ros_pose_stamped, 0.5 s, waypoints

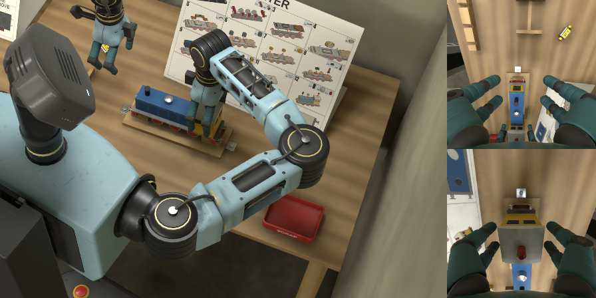R 456 -78 100, 0 0 -100, -98 -17 0, 78, tips 19 -47 131, 19 47 131, -19 47 131, -19 -47 131. L 428 152 170, 0 0 -100, 98 18 0, 61, tips 19 39 122, 19 -38 122, -19 -38 122, -19 39 122. Base. Camera -388 -540 1459, 48 24 -84, 52 -85 6
right_pose: {position: {x: 0.4556, y: -0.0780, z: 0.1004}, orientation: {x: 0.766, y: -0.642, z: 0.001, w: 0.001}}
right_gripper: {position: 0.0776}
right_thumb: {thumb_x: 0.0186, thumb_y: -0.0467, thumb_z: 0.1310}
right_index: {index_x: 0.0186, index_y: 0.0471, index_z: 0.1313}
right_middle: {middle_x: -0.0186, middle_y: 0.0471, middle_z: 0.1313}
right_ring: {ring_x: -0.0186, ring_y: -0.0471, ring_z: 0.1313}
left_pose: {position: {x: 0.4284, y: 0.1522, z: 0.1703}, orientation: {x: -0.640, y: -0.769, z: 0.001, w: 0.002}}
left_gripper: {position: 0.0612}
left_thumb: {thumb_x: 0.0186, thumb_y: 0.0391, thumb_z: 0.1217}
left_index: {index_x: 0.0186, index_y: -0.0383, index_z: 0.1215}
left_middle: {middle_x: -0.0186, middle_y: -0.0383, middle_z: 0.1215}
left_ring: {ring_x: -0.0186, ring_y: 0.0388, ring_z: 0.1220}
base: {forward: 0.0000, left: 0.0000, turn_left: 0.000}

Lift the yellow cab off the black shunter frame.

right_pose: {position: {x: 0.4556, y: -0.0780, z: 0.0924}, orientation: {x: 0.769, y: -0.639, z: 0.001, w: -0.001}}
right_gripper: {position: 0.0780}
right_thumb: {thumb_x: 0.0186, thumb_y: -0.0470, thumb_z: 0.1308}
right_index: {index_x: 0.0186, index_y: 0.0474, index_z: 0.1313}
right_middle: {middle_x: -0.0186, middle_y: 0.0474, middle_z: 0.1313}
right_ring: {ring_x: -0.0186, ring_y: -0.0474, ring_z: 0.1313}
left_pose: {position: {x: 0.4279, y: 0.1522, z: 0.1710}, orientation: {x: -0.639, y: -0.769, z: 0.000, w: 0.002}}
left_gripper: {position: 0.0614}
left_thumb: {thumb_x: 0.0186, thumb_y: 0.0390, thumb_z: 0.1217}
left_index: {index_x: 0.0186, index_y: -0.0386, index_z: 0.1216}
left_middle: {middle_x: -0.0186, middle_y: -0.0386, middle_z: 0.1216}
left_ring: {ring_x: -0.0186, ring_y: 0.0387, ring_z: 0.1218}
base: {forward: -0.0001, left: 0.0000, turn_left: 0.000}
